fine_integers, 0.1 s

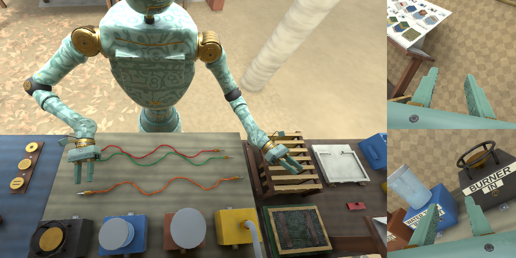R 556 -248 963, 98 10 -18, 3 -94 -35, 40. L 562 588 1010, 82 51 24, 43 -84 32, 40. Base. Camera 764 70 1690, -50 13 -86, 7 99 11
55612,-24831,96304,-21870,2904,-17975,3999,56236,58831,101012,-16596,-7938,-23274,4030,0,0,0

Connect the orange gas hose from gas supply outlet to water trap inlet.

55787,-25847,94307,-22818,4987,-17971,3999,56692,57266,98243,-16234,-9427,-22005,3976,3,6,1
